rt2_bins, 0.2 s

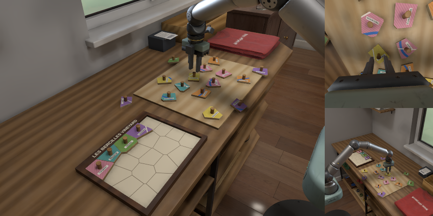R 660 -104 62, 0 0 -100, -99 14 0, 29. Camera 175 722 555, 51 -62 -60, -79 -61 -4

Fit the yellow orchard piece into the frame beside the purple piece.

0 128 128 126 127 128 128 189
